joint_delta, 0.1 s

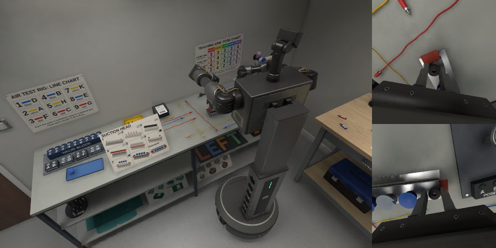R joints 74 13 -98 72 -74 -13 144, 558 -132 79, 3 -1 -100, 7 -100 1, 32. L joints 88 5 -131 74 -50 9 -146, 567 123 78, 0 0 -100, 79 -61 0, 26. Torso joints 890. Base. Camera -737 683 1248, 70 -17 -69, -30 -95 -7

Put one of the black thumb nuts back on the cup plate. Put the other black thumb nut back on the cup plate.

R496500505500498493527508 L502498494503504502478515 B500500500
